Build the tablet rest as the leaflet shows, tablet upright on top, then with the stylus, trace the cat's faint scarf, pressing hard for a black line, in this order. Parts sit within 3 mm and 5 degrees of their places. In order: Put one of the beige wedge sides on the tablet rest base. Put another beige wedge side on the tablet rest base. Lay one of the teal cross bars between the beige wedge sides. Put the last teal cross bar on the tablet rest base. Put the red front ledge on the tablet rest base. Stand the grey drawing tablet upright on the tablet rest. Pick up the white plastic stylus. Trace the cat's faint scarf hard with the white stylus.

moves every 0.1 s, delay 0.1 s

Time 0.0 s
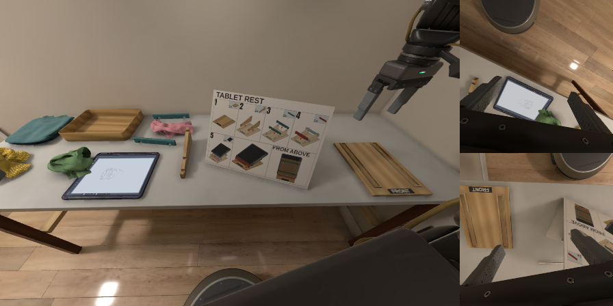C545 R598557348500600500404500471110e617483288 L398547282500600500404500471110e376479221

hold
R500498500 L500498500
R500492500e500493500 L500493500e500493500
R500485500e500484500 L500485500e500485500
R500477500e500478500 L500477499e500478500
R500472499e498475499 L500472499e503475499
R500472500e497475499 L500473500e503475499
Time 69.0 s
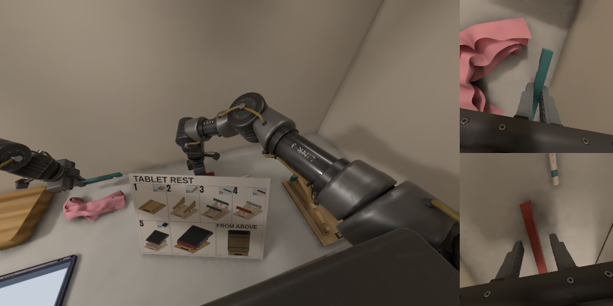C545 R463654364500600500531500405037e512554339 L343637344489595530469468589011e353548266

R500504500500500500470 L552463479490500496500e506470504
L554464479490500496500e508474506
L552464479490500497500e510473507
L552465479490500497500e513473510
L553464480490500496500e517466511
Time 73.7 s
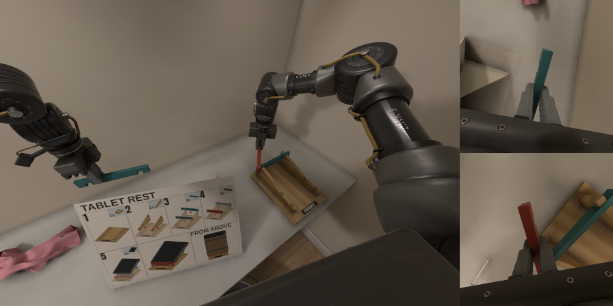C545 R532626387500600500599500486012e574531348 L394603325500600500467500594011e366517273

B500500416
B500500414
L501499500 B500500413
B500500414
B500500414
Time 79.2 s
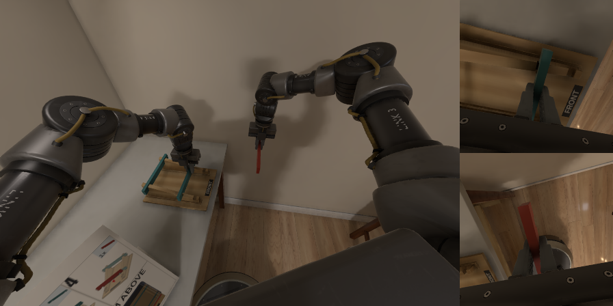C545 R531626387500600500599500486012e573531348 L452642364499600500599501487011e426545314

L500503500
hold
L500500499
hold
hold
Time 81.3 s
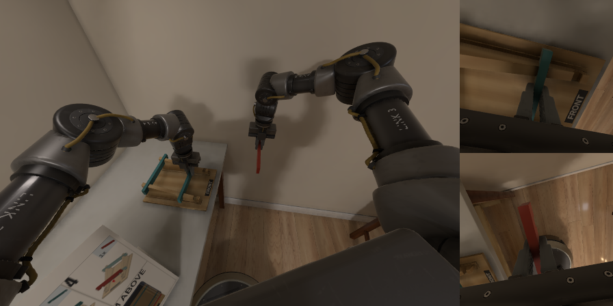C545 R531626387500600500599500486012e573531348 L451647365500600499599500487011e427549314

L500503500e499508501
L500502500
hold
hold
hold
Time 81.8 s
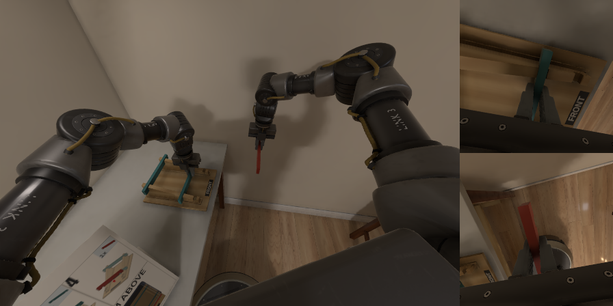C545 R531626387500600500599500486012e573531349 L451649365500600500599500487011e426552314

L500501499500500500529
hold
hold
hold
hold
hold
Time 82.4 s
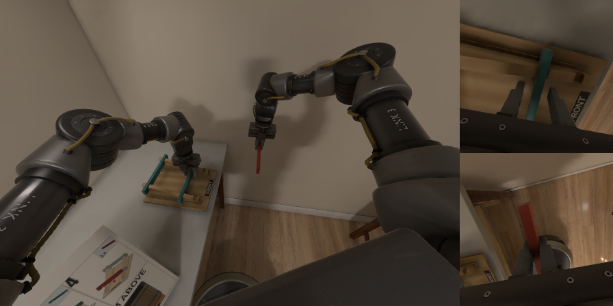C545 R531626387500600500599500486012e573531348 L451649365500600500599500487040e426552314

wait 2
R494501498
R484503494
R469506489 L500494500
R456508484 L499482500
R446510481 L495468497500499500500
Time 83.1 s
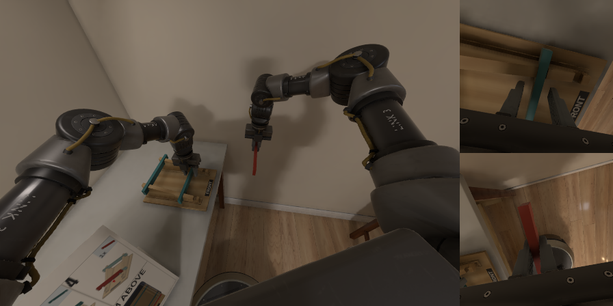C545 R526627385500600500599500486012e569532349 L451648364500600500599500487040e426552314

R443511479 L487457491500496500500
R442511479 L475457483500491500505
R441512479 L462465474499486500500
R443512480500499500500e451509495 L453479468499483500508
R443512480 L448489465499481500500
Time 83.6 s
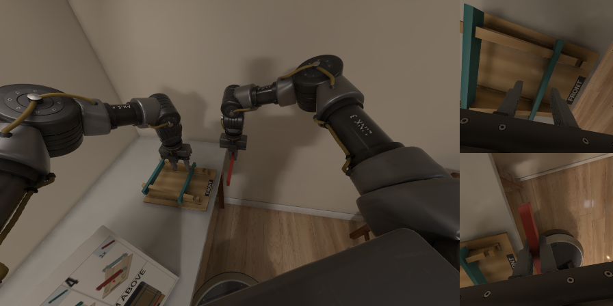C545 R498633375500600500599500486012e548538350 L443630359500600500600500498045e411538310

R447511481 L447495464499481500504
R451510482 L447497464499480500500
R458509485 L448498464500481500503e446497467
R464510487 L449498464500481500500e450498465
R473510490 L450497465499481500504e454498463
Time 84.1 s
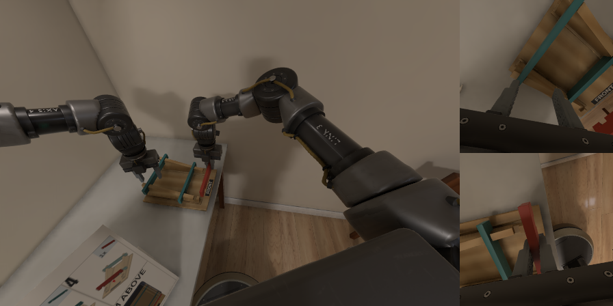C545 R473638366500600500599500486012e525543345 L417627341500600500595500530055e382535296

R483512493 L452497467499482500500e459500463
R492510497 L459498472499485500500e467500467
R498506500 L469499478500488500500e476501474
L482499487500493500500
L492499494
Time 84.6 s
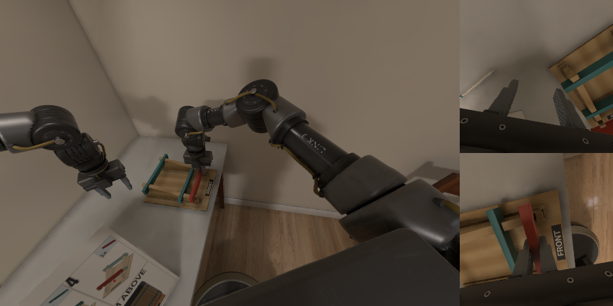C545 R465643363500600500599500487012e517548342 L396626326501600500583499556059e364535279

hold
hold
hold
hold
R501503499
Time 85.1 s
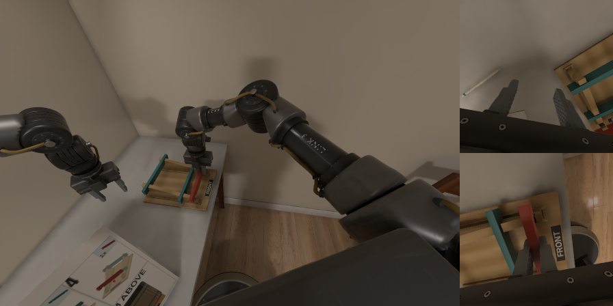C545 R465643363500600500599500487012e517548342 L393626324501600500582499558059e362535277

R502507500
R502508500
R501505500
R500503500
R500503500
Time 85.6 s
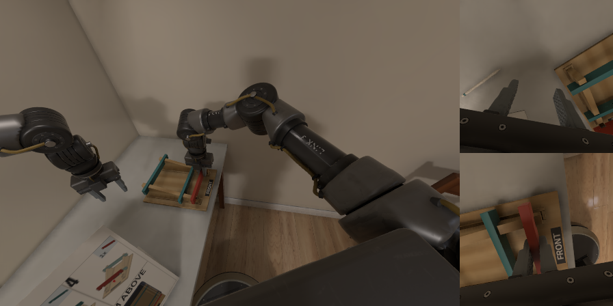C545 R466646363500600500599500487012e517550342 L393626324501600500582500558059e362535277

hold
R500502500
hold
hold
hold
